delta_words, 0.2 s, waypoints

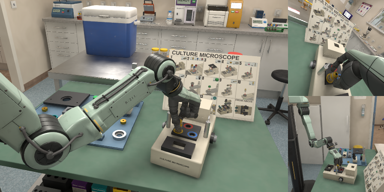R 139 441 677, 1 100 -1, 81 0 59, 9, tips 6 35 149, 35 74 151, 8 54 84, -14 50 74. Camera 561, 1 45 89, 100 -3 0

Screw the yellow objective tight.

R right 0 close 9t499508499i501492499m500500500r500500500
